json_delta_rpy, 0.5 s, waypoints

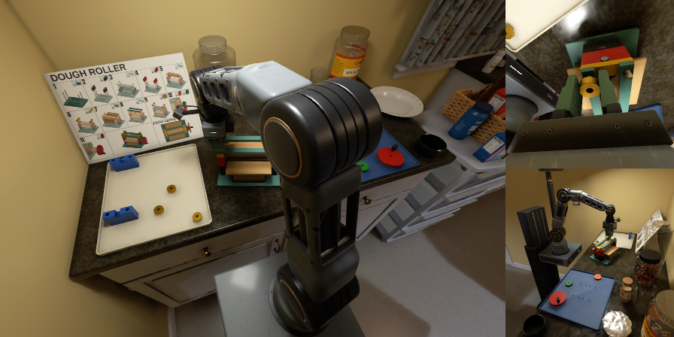R 474 89 152, 0 0 -100, 95 -32 0, 26. Base. Camera 12 142 602, 59 -20 -78, -32 -95 0

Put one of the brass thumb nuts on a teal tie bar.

{"arm": {"position": {"x": 0.0, "y": 0.2, "z": -5.0}, "rotation": {"roll": 0.0, "pitch": 0.0, "yaw": -4.0}, "grip": 0.00}, "base": {"forward": 0.1, "left": 0.0, "turn_left": 0.0}}
